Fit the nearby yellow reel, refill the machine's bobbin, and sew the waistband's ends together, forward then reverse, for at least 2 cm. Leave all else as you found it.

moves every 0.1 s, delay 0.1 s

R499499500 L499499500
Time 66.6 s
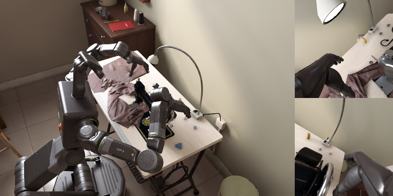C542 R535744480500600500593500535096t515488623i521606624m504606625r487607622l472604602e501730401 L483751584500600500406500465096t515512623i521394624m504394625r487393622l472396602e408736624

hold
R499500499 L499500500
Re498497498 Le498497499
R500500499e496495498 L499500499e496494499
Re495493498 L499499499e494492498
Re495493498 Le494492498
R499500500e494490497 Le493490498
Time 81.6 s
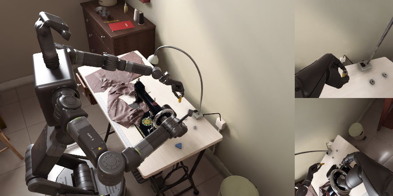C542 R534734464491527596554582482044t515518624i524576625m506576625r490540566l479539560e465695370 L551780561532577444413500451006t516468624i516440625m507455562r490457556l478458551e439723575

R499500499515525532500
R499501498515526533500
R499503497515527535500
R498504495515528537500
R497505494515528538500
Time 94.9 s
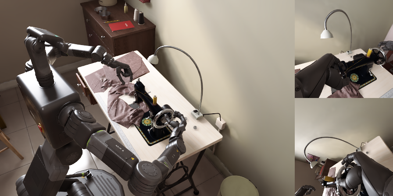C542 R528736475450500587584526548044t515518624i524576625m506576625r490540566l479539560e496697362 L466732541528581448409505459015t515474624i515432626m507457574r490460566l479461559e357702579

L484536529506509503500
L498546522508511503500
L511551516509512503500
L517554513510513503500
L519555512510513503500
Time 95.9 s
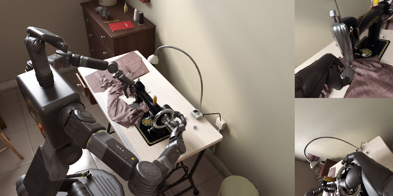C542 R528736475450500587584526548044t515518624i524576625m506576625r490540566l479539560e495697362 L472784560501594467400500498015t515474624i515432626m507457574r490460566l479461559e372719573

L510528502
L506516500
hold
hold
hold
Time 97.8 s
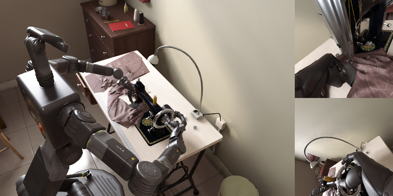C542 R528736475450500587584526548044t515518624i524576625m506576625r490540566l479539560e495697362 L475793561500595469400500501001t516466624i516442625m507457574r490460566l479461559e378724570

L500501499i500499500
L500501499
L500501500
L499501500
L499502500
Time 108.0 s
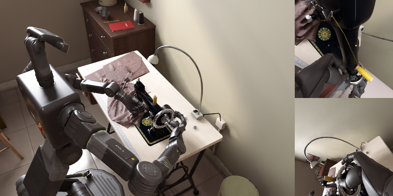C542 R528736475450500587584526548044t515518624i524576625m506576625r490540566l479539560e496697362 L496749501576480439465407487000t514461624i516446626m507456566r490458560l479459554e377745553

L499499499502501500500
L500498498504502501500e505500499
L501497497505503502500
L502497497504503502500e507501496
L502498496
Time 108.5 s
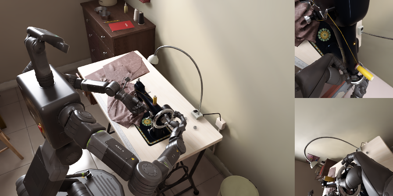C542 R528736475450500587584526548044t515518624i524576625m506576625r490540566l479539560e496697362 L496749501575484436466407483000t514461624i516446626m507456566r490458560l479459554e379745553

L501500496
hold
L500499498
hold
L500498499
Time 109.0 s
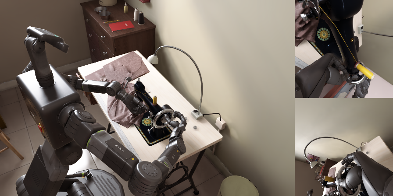C542 R528736475450500587584526548044t515518624i524576625m506576625r490540566l479539560e496697362 L497749498574486434467407482000t514461624i516446626m507456566r490458560l479459554e380746551

hold
L499499500
L499500500
L499500500500500501500
L500500500
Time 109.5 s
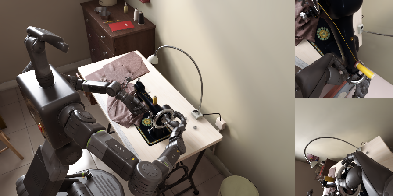C542 R528736475450500587584526548044t515518624i524576625m506576625r490540566l479539560e496697362 L497749498574486434467407482000t514461624i516446626m507456566r490458560l479459554e381746551

L501499501500500500500
hold
L500498500
L499498499
L498498499
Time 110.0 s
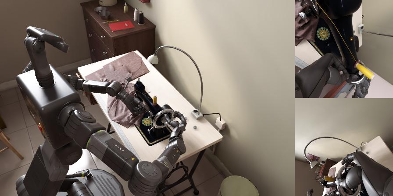C542 R528736475450500587584526548044t515518624i524576625m506576625r490540566l479539560e496697362 L497749498574487434467407482000t514461624i516446626m507456566r490458560l479459554e381746551

L497499499
L498500499
L499501500
L500501501
L501500501
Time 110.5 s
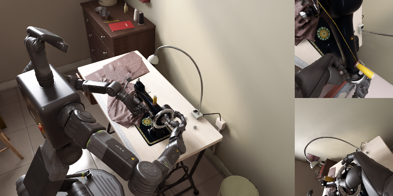C542 R528736475450500587584526548044t515518624i524576625m506576625r490540566l479539560e496697362 L497749498574486435467407482000t515461624i516446626m507456566r490458560l479459554e381746551

L501498501
hold
L499497500t501492497i501508497r500500499
Lt502494498i501506498
L498499499
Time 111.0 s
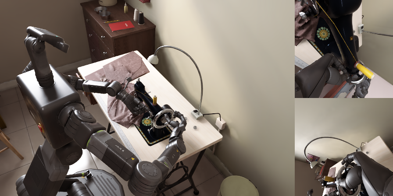C542 R528736475450500587584526548044t515518624i524576625m506576625r490540566l479539560e496697362 L497749498574487434467407482000t514461624i516445626m507456566r490458559l479459554e381746551

hold
L499500500r499500500
L500500500
L501499499
L501499498
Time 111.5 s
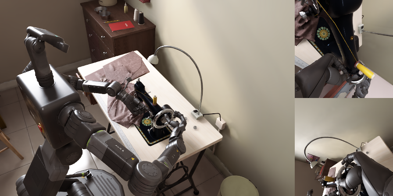C542 R528736475450500587584526548044t515518624i524576625m506576625r490540566l479539560e496697362 L497749498574486434467407482000t515461624i516445626m507456566r490458559l478459554e381746550

L501499498t501493498i501508497
Lt500491498i501509497m500500499l500500499
Lt501490497i502510496m500500498r500499498
Lt501489496i502511496l500499498
Lt501487496i502512496m500500498r500499498
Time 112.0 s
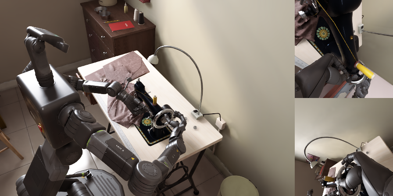C542 R528736475450500587584526548044t515518624i524576625m506576625r490540566l479539560e496697362 L498749498574486435467407482000t515461625i517446626m507456565r490458558l478459553e381747550

hold
L500499498i502512495m500499498r500499499
L501499497l500500499
L502499496
L502498494
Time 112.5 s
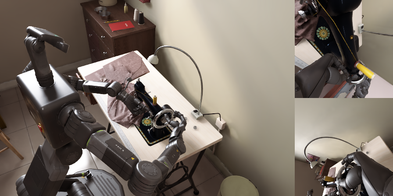C542 R528736475450500587584526548044t515518624i524576625m506576625r490540566l479539560e496697362 L498749497574486435467407482000t514461625i518447626m507455563r490457556l478458551e382747550

L502498493
L503498492
L503499493e504506491
L502499494e503508489
L502499494e502507490
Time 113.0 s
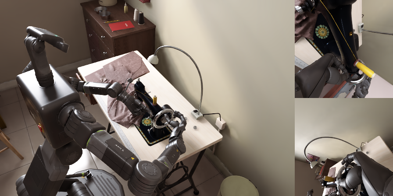C542 R528736475450500587584526548044t515518624i524576625m506576625r490540566l479539560e496697362 L499749496575487435467407482000t514461625i518446626m507455562r490457556l478458551e383748548

hold
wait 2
L502498494t502489496i501510496m500501501l500500501
Lt501499498i499500499m500501505r500501502l501502502
Lt500509499i498490500m500501508r500501505l501502507
L502499494t500513500i498487500m499499508r500502505l501502507
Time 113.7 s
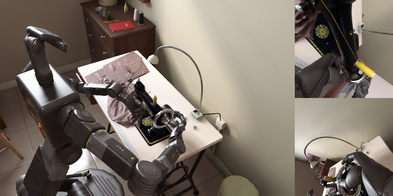C542 R528736475450500587584526548044t515518624i524576625m506576625r490540566l479539560e495697362 L499749495575487435467407482000t515462624i517445625m507456566r490457557l478459552e383749546

Lt500514500i498485500m500500503r500501504l501501506
L501498496t499514501i498487500m500500502
L498498502t498511501i499496500m500500502r500500502
L494499509t499501501i500501501r500500502
L491501508499500502500t500497500m500500502r500500502
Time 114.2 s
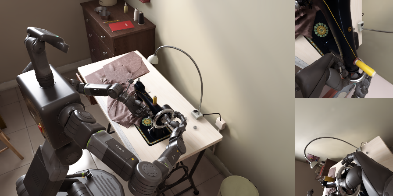C542 R528736474450500587584526548044t515518624i524576625m506576625r490540566l479539560e495697362 L500749494574487434467407482021t515478624i515430625m506455572r490459563l479461559e383749546

L491503503498501504500i500502500m500501501
L490505494497502508500m500501501r500501501
L489507488496503510500r500501501
L492507483496503509500
L497505482497502506500
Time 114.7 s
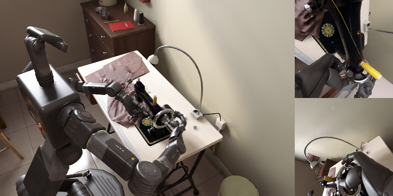C542 R528736475450500587584526548044t515518624i524576625m506576625r490540566l479539560e496697362 L495752493574492433478403487016t515475624i515432625m506456574r490460565l479461560e382749547

L501503483498501503500r500500501
L502501486
L501497492
L500492498
L500488501500500500500
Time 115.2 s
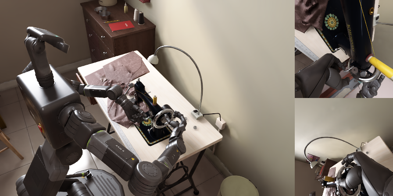C542 R528736475450500587584526548044t515518624i524576625m506576625r490540566l479539560e496697362 L495753486573493432482402490015t515475624i515432625m506456574r490460566l479461560e385751543

L500487501
L500487501e504502495
L500488501i501506499e503504492
L499492500i501508499
Li501508499
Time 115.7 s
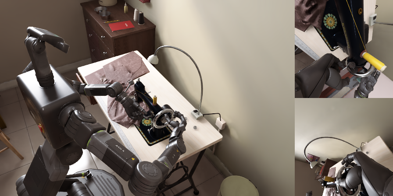C542 R528736475450500587584526548044t515518624i524576625m506576625r490540566l479539560e496697362 L496748486573494432482402490018t515475624i514427626m506456574r490460566l479461560e387751542

Li501510498
Li502511498
Li502512498
R498502500 L494499500t500502500i502511498
R497508500 L487502499
R496515501 L483502498502500500500i501512498
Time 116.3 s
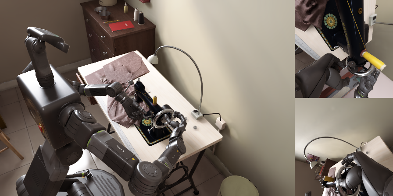C542 R528738475450500587584526548044t515518624i524576625m506576625r490540566l479539560e496698362 L494748485573493432482402490019t515476624i515428626m506456574r490460566l479461560e385752542

R495520501 L483500499504501501500e493504498
R495523500 L490494500508502503500i501508498e504502495
R496525500 L499487502514503504500i500497500e521493499
R496523502 L506479503518503505500i499493501
R494520506 L508477504519503506500i499492501
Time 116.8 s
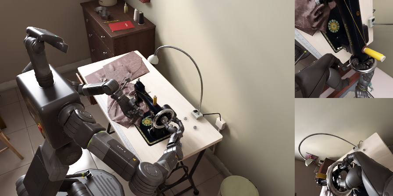C542 R526748475450500587584526548044t515518624i524576625m506576625r490540566l479539560e496703364 L490745485571506430485404476015t515476624i516437624m506456574r490460566l479461560e386752541

R492514510 L508477505519503506500i499495501
R491508513 L508478504519504505500
R491504513 L510481503519504505500
R492501512 L514485501519504505500e538465502
R494500508 L518489499519504505500e538461500
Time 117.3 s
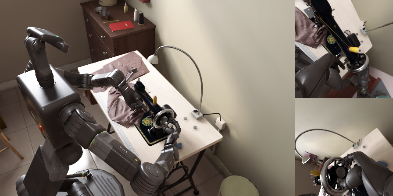C542 R523754480450500587584526548044t515518624i524576625m506576625r490540566l479539560e497708368 L495736487565537433491416446018t515476624i515430625m506456574r490460566l479461560e405738545

R497499504 L521494498519503505500e535463494
L523496498519503505500e534465488
L524498497519504506500e533461487
L523500496518504505500e530458488
L523504494517503504500e526460485
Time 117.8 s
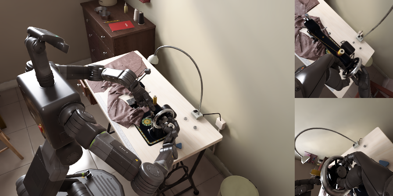C542 R522754482450500587584526548044t515518624i524576625m506576625r490540566l479539560e497709369 L507735486555564446494438421018t515476624i515430625m506456574r490460566l479461560e423719542

L519508493513502503500e521468483
L513510492508501502500e515476486
L507508494504501501500e509485491
L502504497
L499500500501500500500
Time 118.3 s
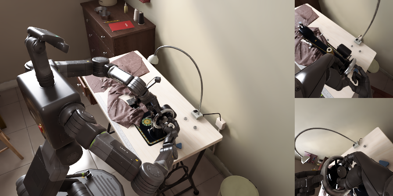C542 R522754482450500587584526548044t515518624i524576625m506576625r490540566l479539560e497709369 L515740483551574456494452412018t515476624i515430625m506456574r490460566l479461560e433703536

hold
hold
R499498500t500503500i500497500m500497500 L499498499t500498500i500502500e501496499
Rt500506500i500495500m500495500 Lt500495500i500504500e502494499
Ri500495500 Li500504500
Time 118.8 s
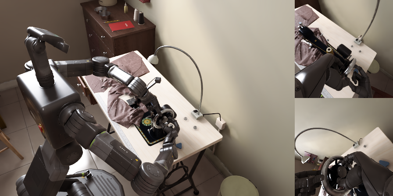C542 R522754482450500587584526548039t515520624i524574625m506574625r490540566l479539560e497709369 L515740483551575457494453412016t515475624i515431625m506456574r490460566l479461560e433702536

R498498500t500499500i500495500m500495500 Lt500496500i500505500
Rt500499500i500495500m500495500 Lt500497500i500505500
R499499501500500498500i500495500m500495500 Lt500497500i500505500
R499499501504500493500t500502500i500499500m500499500 Lt499497500i500505500
R498499500508500486500t501516497i499494498m500494498r500500498l500500498 Lt500501500i501506500
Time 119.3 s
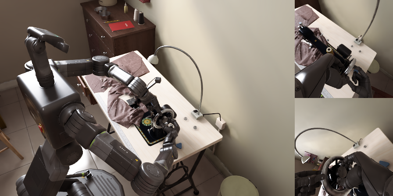C542 R522754482450500587584524548034t515519625i524568626m506568626r490540566l479539560e497709369 L515740483551575457494453412009t515471624i515437626m506456574r490460566l479461560e433702536

R498499500512500480500t502531491i498487496m500489495r500500497 Li501507500
R498498500514500475500t503538486i498481494m500484493l501500497
R499498500515500473500r500500497 Lt501485496i502515494m500500499r500500499l500500499
R500498500517500471500t500536486i497479493m500483493r500500497l501501498 L500498499t503471490i506528487m500500497r500500497l500500497
R500497500518500470500r500500497l501500498 Lt503471489i506528486
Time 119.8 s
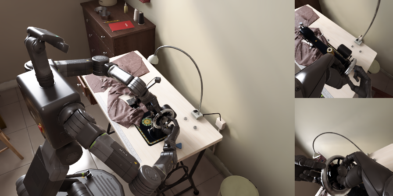C542 R522754482450501587585479549029t519524624i524568625m506567625r490540563l479540557e495718371 L514740484551575457495453412007t515470624i515441626m506456573r490460566l479461559e433702536

R499497500517500470500t497536486i497479493r500500497l500500498e500521521 Lt503471489i506529486m500500497r500500497
R499497500517500471500 Lt503471488i506530485m500500497r500500497l501499498
R498498500516500473500r500501497l500500498 Lt503470487i506531484m500500497l501499498
R499498500514500477500 Lt503469487i506532484m500500497r500500497l501499498
R499499500511500481500i497481494r500501498l500501498 Lt503468486i507533482m500500497r500500497l500500498
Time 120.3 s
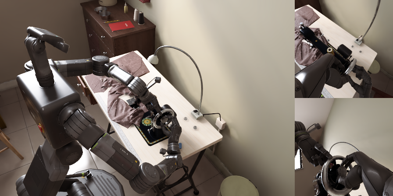C542 R522754482450500587558426533029t516523624i524567625m506567625r490541558l479540553e494731384 L514740484551575457495453412005t516468624i516440626m507456568r490460561l479460555e433702536

R499499500506500489500
Rr500501498l500501498 Lt503467485i507535481m500500497r500499498l500499498
Lt504466484i508536480m500500497r500499498
Lt504465483i508536479l500499498
Rr499502499l500501500
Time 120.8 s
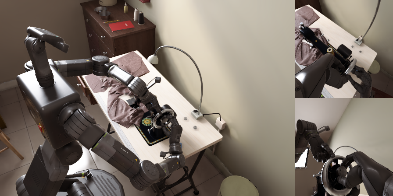C542 R522754482450500587551419529029t516523624i524567625m506567625r490542556l478541551e494733387 L514740484551575458495453412005t516468624i516440626m507456564r490459558l479459552e433702536

Rt500519495i498490497m499491497r500501500 Lt501481494i503520492
Rt499500500i500499500m500499500r500499500l500500501 Lt500501500i500501500m500500501r500500501l500500501
Rt500499500i500501500m500501500r500499500l500499500 Li500499500
Rt500499500i500502500m501502500r500499500 Lt500502500i500499500
Rt500499500i500502500m500502500 Lt500502500i500499500
Rt500498500i500502500m500502500 Lt500503500i500498500
Rt500493500i500507500m500507500r500499502l500500502 Lt500508500i500491499m500501503r500500502l501501502
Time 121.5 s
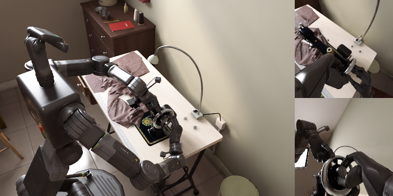C542 R522754482451500587551419529035t516520625i525570626m507570625r490541556l478541551e494733387 L515739483551575457494453412009t516470624i515438626m507456565r490459558l478459552e433702536

Rt499496500i499506500m500506500r500499506l501499503 Lt500506500i500490498m500502504l501501504
Rt499498500m500504500r500499505l501498504 Lt500503500i500491498m499500507r500501506l500500503
Rt499501500l501499505 Li500498500m499500506l500500503
R500498497r500501504 L496496502i500502501m500499505r500500504e500493503
R504498490t500501500r500500504l500500503 L493491505r500500502l500500502e499485508
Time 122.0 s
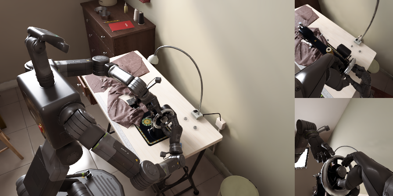C542 R522754482450500587551419529045t515516625i524576626m506576625r490540561l478539556e494733387 L515740483551575457494453412020t516477624i515427624m506457572r490460563l478459556e433702536

R506500481500501499500r500500503 L490485508e496482513
R506502473500503498500r500500502l500500502 L488480511500501499500l500500501e495481514
R499506467499507496500 L489477511500503496500l501501502e492482517
R487510463499511493500 L494474510501506493500r500500501e491485517
R478515461499514491500 L500474508502509490500l500501501e491490515
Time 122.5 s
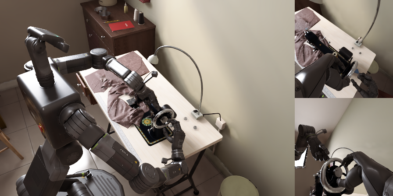C542 R524755471455502589550418527044t515517625i524577626m506576625r490540566l478539559e493730381 L511732487552573456492453412018t516476624i515430625m507456574r491460565l479460559e430693543

R475516460499516490500 L506474506503512488500e491493514
R473517461499516489500 L509478508503513486500e489497515
R469518465499516489500 L510484511502513486500e486501518
R465517470499516489500 L511489515502513486500
R461518476499516490500 L511495517502512486500
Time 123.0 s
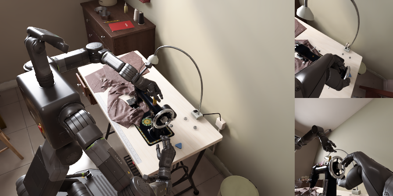C542 R513764451482510598541410516044t515517625i524577626m506576625r490541566l478539560e484726363 L514720491557564448465462414018t516476624i515430625m507456574r491460566l478461560e425690551

R457518481499516490500 L510497517502511487500
R454519485499517489500 L507499514502509490500
R452520488499517489500 L504498509501505493500
R451520489499516489500e475517496 L501499504
R452520490499516490500e473520499 L500499501500500499500
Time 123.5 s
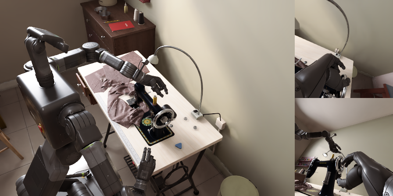C542 R493775441514512598527404508044t515517625i524577626m506576625r490541566l478539560e473728355 L519719498559555440445473421018t516476624i515430625m507456574r491460566l478461560e418695558

R453521491499516490500
R459526496499516490500
R469533503499515490500
R481540511498513491500
R492544517498511492500
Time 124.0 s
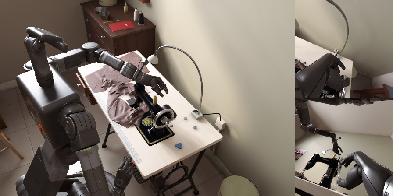C542 R472788437543508590512401504044t515517625i524577626m506576625r490541566l478539560e456742358 L519719498559554440444474421018t516476624i515430625m507456574r491460566l478461560e418695558

R499540517499509494500
R501529514499506496500
R500516508499504498500
R500506503 L499499501
R500501501
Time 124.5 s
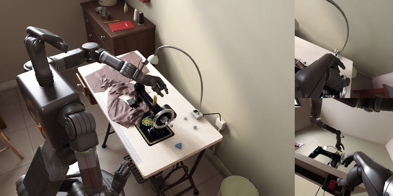C542 R471805444556504583502400504044t515517625i524577626m506576625r490541566l478539560e445757375 L519719498559554440444474421018t516476624i515430625m507456574r491460566l478461560e418695558

hold
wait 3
L500500501
R501500500 L500500502
hold
hold
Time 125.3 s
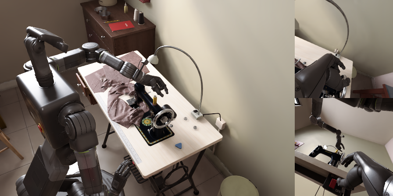C542 R471805444556505582502400504044t515517625i524577626m506576625r490541566l478539560e445757375 L519719498559554440444474421018t516476624i515430625m507456574r491460566l478461560e418695558

R499499501
hold
R500499502
R502498507
R504496512
R506495516
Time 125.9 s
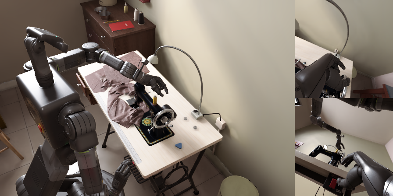C542 R472805446556505582502400504044t515517625i524577626m506576625r490541566l478539560e445758375 L519719498559554440444474421018t516476624i515430625m507456574r491460566l478461560e418695558

R507494517
R508495514
R508496508
R507497504
R506497504
